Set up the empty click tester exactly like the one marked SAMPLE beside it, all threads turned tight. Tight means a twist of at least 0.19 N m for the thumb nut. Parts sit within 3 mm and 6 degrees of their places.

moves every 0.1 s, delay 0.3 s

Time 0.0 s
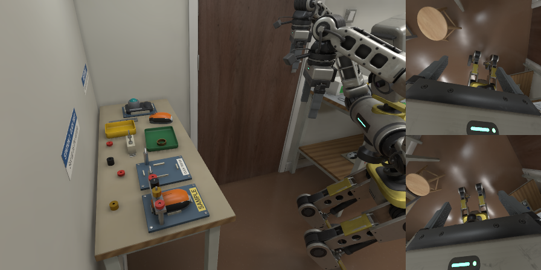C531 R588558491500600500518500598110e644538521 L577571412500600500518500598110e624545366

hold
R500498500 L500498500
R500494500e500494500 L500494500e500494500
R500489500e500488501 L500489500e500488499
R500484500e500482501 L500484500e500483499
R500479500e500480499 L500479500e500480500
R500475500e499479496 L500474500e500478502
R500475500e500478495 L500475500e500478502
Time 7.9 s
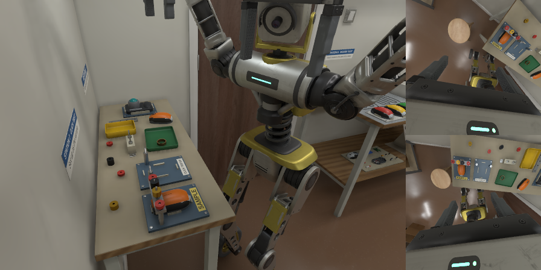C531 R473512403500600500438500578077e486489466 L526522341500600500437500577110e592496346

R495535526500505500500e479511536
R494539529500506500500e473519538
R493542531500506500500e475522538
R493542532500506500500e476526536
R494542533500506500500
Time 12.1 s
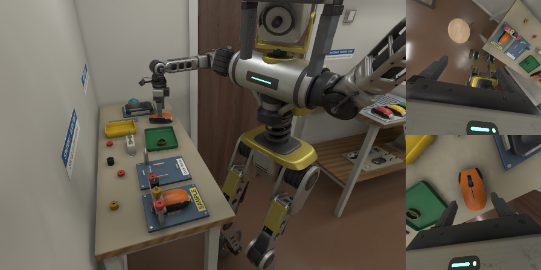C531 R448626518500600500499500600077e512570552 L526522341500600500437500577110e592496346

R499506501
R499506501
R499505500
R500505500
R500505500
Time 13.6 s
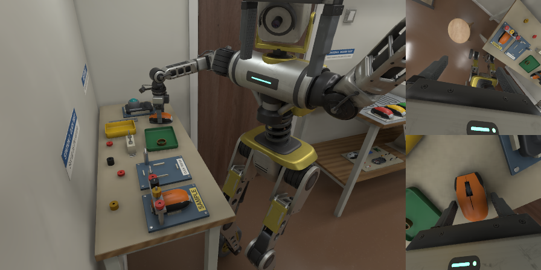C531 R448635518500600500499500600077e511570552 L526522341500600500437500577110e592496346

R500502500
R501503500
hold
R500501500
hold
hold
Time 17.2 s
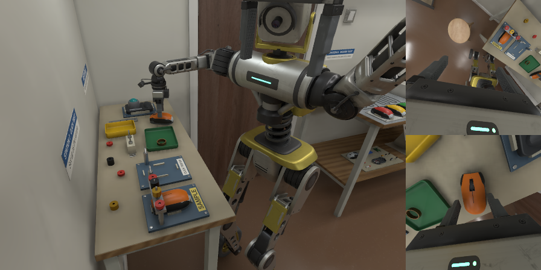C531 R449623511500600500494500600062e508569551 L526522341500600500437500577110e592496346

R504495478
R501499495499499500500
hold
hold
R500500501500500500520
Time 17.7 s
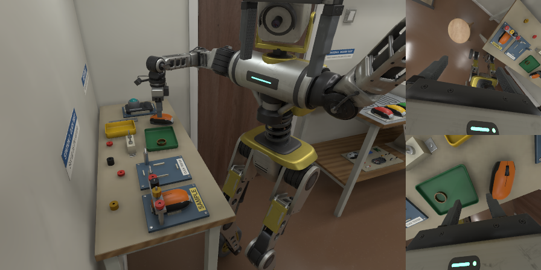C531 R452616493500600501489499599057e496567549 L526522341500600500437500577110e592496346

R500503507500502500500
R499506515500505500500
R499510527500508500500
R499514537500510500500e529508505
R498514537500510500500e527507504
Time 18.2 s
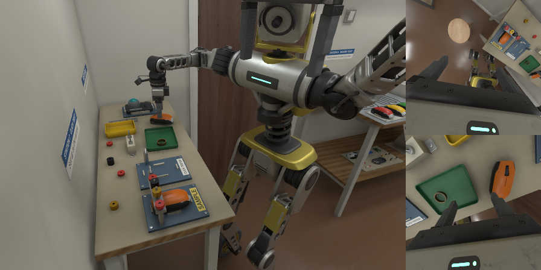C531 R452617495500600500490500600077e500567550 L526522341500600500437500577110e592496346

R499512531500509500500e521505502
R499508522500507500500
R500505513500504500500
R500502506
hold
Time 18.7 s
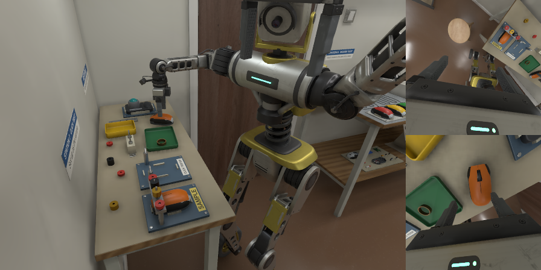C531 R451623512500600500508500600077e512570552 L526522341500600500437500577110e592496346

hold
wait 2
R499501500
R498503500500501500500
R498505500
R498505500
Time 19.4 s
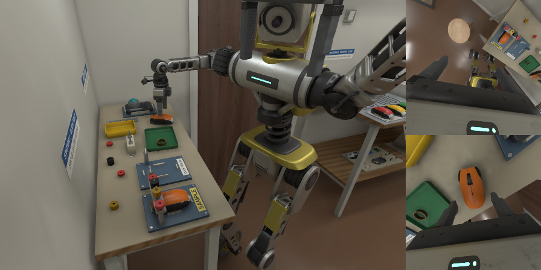C531 R451624515500600500510500600077e513570552 L526522341500600500437500577110e592496346

R499505500
R499506501500501500500
R498506501
R498505500
R499505500
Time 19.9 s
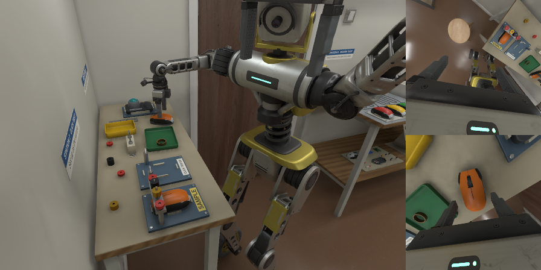C531 R450626515500600500511500599077e512570552 L526522341500600500437500577110e592496346

R499505500
R499505500e499504499
R499505500
R500505500
R501505500
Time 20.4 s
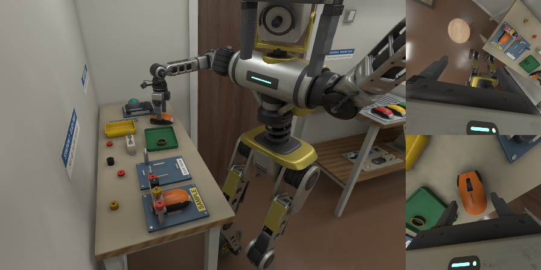C531 R449629515500600500511500599077e511571552 L526522341500600500437500577110e592496346

R500505500
R500505500
R500505500
R500505500
R500505500
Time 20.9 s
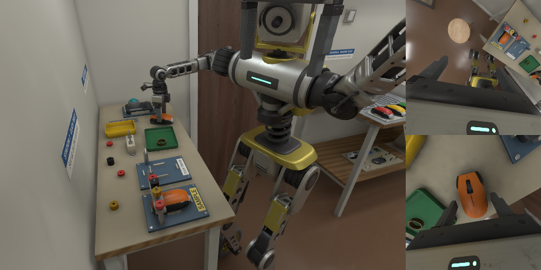C531 R449632515500600500511500599077e511571551 L526522341500600500437500577110e592496346

R500505500
R500504500
hold
hold
hold
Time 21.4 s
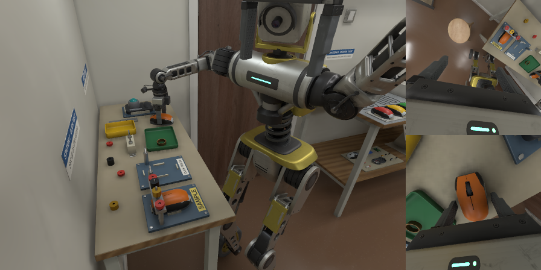C531 R449635515500600500511500599077e511571551 L526522341500600500437500577110e592496346

R500500500500501500480
hold
hold
R500500500500500500493
hold
hold
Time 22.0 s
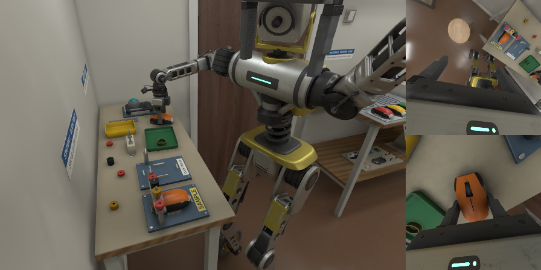C531 R449635515500600500512500599061e511571551 L526522341500600500437500577110e592496346

R500500500500500500504
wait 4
R500496500500499500500
R500491499e502502500
R501483495500498500500e500500500
R502477488500497500500e495499499
R504474474500495499500e487497499
R505475460500494500500e477496497
R506479452500494500500e468495494
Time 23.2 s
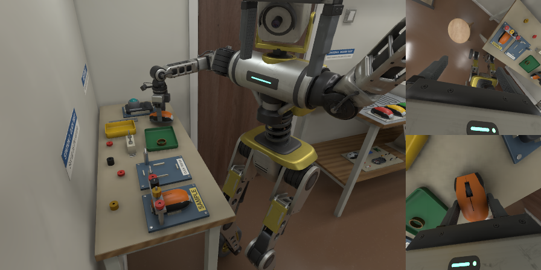C531 R450628513500600500509500600061e510571551 L526522341500600500437500577110e592496346

R507484450500494499500
R507487450499494499500
R507488449499494500500
R507488449499493500500
R507488449499493500500
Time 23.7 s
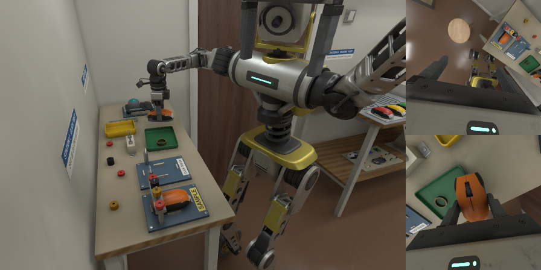C531 R453618488500600500498500600061e492566548 L526522341500600500437500577110e592496346

R507488449500494500500
R507488449500494500500
R507487448499494500500
R507487449499494500500e465471452
R507488449499493500500e470472447
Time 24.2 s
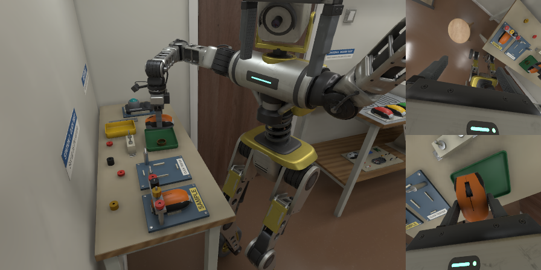C531 R457611460500600501486499599061e466553531 L526522341500600500437500577110e592496346

R506489449499493500500e476476446
R507492448499493499500e481480445
R506496450499494500500e487483446
R506504457500495500500e490492453
R505514467500495500500
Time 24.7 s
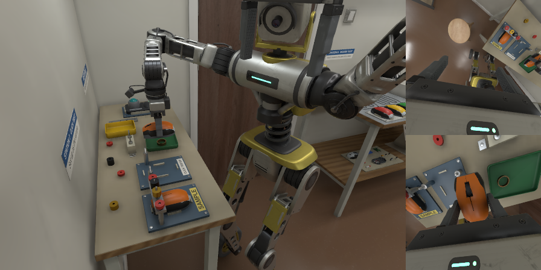C531 R460606435500600500475500597061e452541508 L526522341500600500437500577110e592496346

R502528481
R500538493499498500500
R500540499
R500536500
R500526501
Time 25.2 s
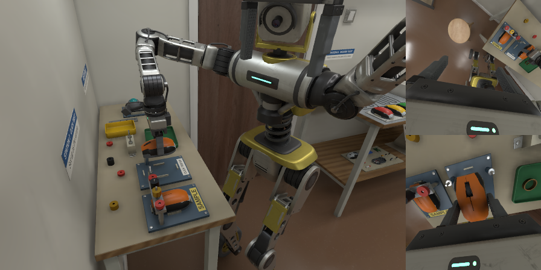C531 R462616417500600500467500594061e447541484 L526522341500600500437500577110e592496346

R500515501e500503495
R500506500e500499498
R500501500
hold
hold
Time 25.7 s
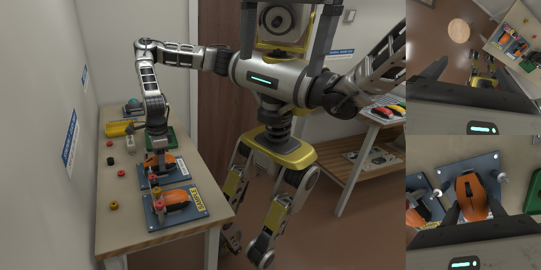C531 R462629417500600500466500594061e446546482 L526522341500600500437500577110e592496346

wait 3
R499500500
R498502501
R499504501
R500505500
R500505500
R499505500
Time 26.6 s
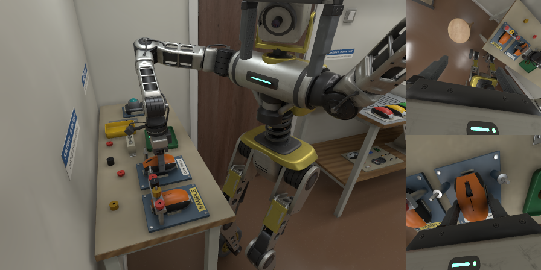C531 R462629417500600500467500594061e446547482 L526522341500600500437500577110e592496346

R499504500
R500504500
R501504500
hold
hold
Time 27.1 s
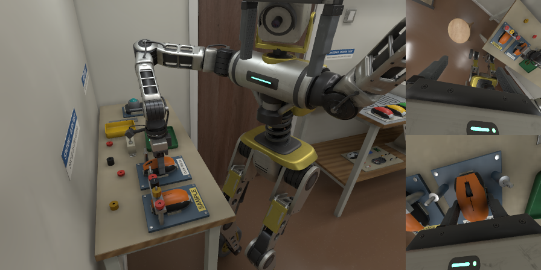C531 R462632417500600500466500594061e446548481 L526522341500600500437500577110e592496346

R500501500500500500512
hold
hold
hold
hold
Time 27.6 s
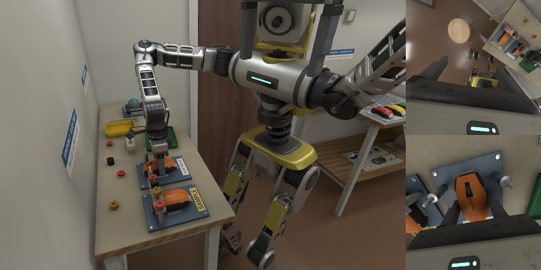C531 R462633417500600500466500594073e446548481 L526522341500600500437500577110e592496346

hold
R500492500
R500484500
R500478500
R499474501500502500500
R496470505500511500500
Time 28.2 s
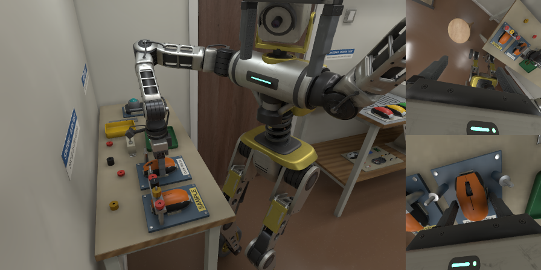C531 R462630417500600500466500594073e446547482 L526522341500600500437500577110e592496346

R493469511500522500500
R486473522500530500500e506488530
R479480533501534500500
R475488538501535499500
R474494540500535499500
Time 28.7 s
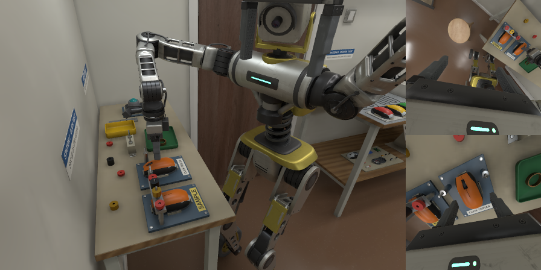C531 R459614422500600500495500600073e448540491 L526522341500600500437500577110e592496346

R474499541500536500500
R474502541501535501500
R473503541501535500500
R473504540500535500500
R474505540500535500500
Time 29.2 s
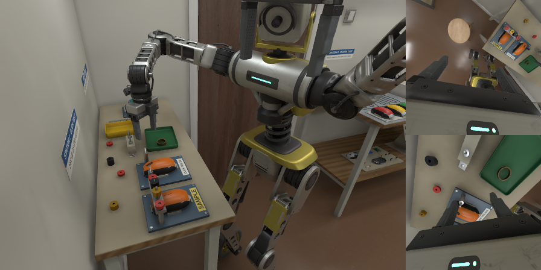C531 R445611444500600500558500581073e455545515 L526522341500600500437500577110e592496346

R474505541501535500500
R473504541501535500500
R473504540501535501500
R474505540501535501500
R474505540500535500500
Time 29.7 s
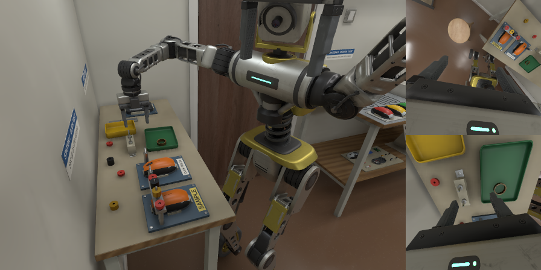C531 R430613466501600499596499527073e465552530 L526522341500600500437500577110e592496346

R474505541500535500500
R474505541501535500500
R474505540501535500500
R473505540500535501500
R474508540500535501500
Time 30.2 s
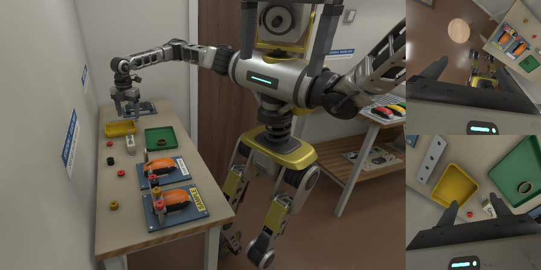C531 R416616489501600500592499461073e471555535 L526522341500600500437500577110e592496346

R476512538501534500500
R480517531501530500500
R485520522500525500500
R491517513500517501500
R496512505501510501500
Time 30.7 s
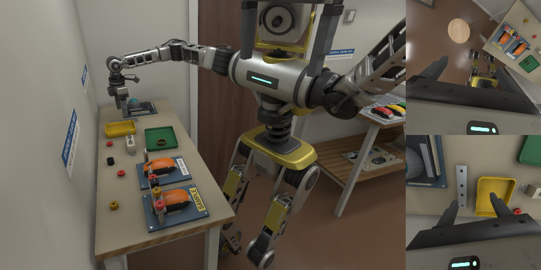C531 R403622509501600500551500414073e469555534 L526522341500600500437500577110e592496346

R500506501501505500500
R500502500
hold
hold
hold
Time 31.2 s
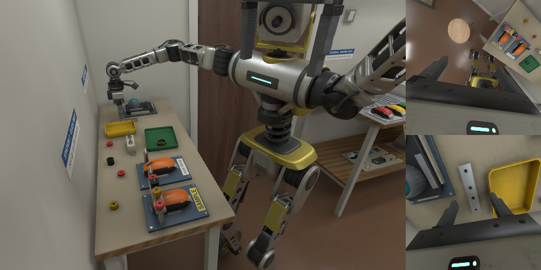C531 R401627513500600500534500406073e468555533 L526522341500600500437500577110e592496346

R500500499500500500463
hold
hold
hold
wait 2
R501507502
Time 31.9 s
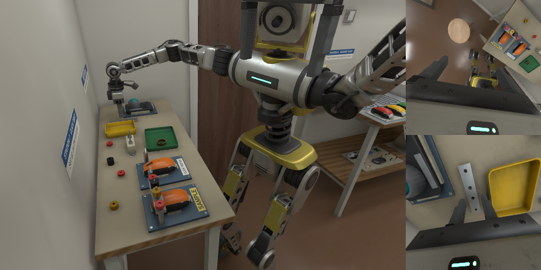C531 R401628513500600500534500406036e468555532 L526522341500600500437500577110e592496346

R502515504
R502520504499500500500
R501520503
R500515501
R500509500
R500504500
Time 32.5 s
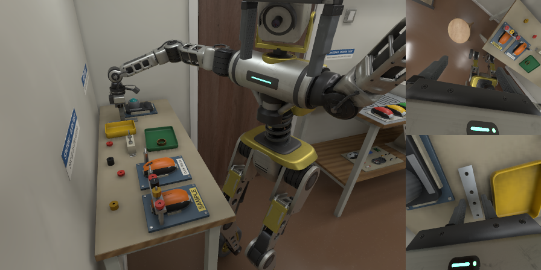C531 R401635514500600499534499406036e467556532 L526522341500600500437500577110e592496346

hold
R500500500
hold
hold
R500500500500500500487
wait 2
R500500500500500500492
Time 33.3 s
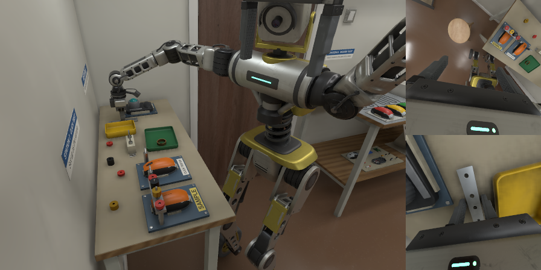C531 R401638514500600499534499406036e466556531 L526522341500600500437500577110e592496346

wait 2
R500496500
R500490500
R500480500500499500500
R502472497500496500500
R507466487500490500500
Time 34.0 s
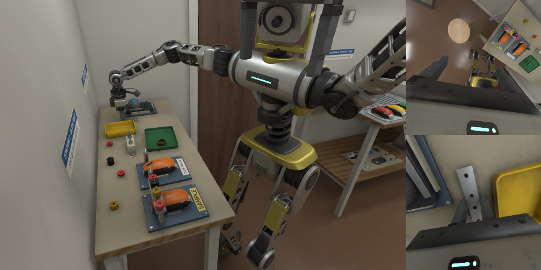C531 R401636514500600499534499406028e467556532 L526522341500600500437500577110e592496346

R513466476500484500500
R518472464500481500500
R523481456500479500500
R525488451500479500500
R526492450500479499500
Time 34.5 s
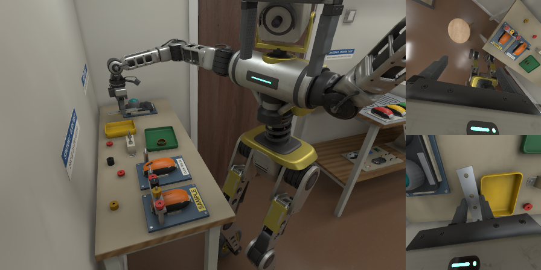C531 R406620504500600499553500415028e471555536 L526522341500600500437500577110e592496346

R526494450500479499500
R526496450500479500500
R525496450500479500500
R525496450500479499500e482492480
R526496450499479499500e480489476 Le501498499
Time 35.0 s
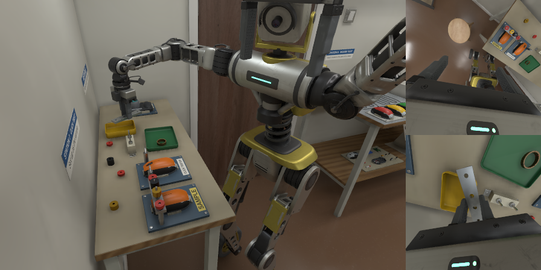C531 R420615477500600500582500443028e467554532 L526522341500600500437500577110e592496346

R526496450499479500500
R526496450500479500500
R526496450500479500500
R525496450500479500500e481489461
R525495450499479500500e483488456
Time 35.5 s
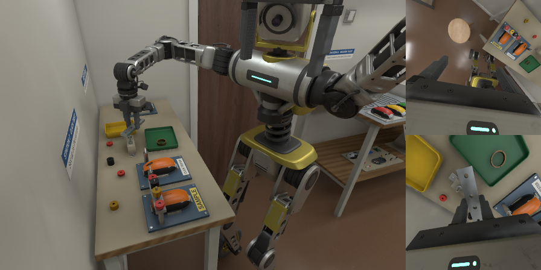C531 R434613450500600501598500480028e456550518 L526522341500600500437500577110e592496346

R525495451499479500500
R525497452500480499500
R521501459500483500500
R516505468499486500500
R510509482499491500500
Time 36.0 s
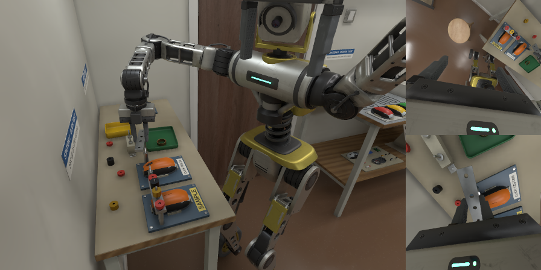C531 R448611423500600501598500519028e447545494 L526522341500600500437500577110e592496346

R504510493500496500500
R501507498500498500500
hold
hold
hold
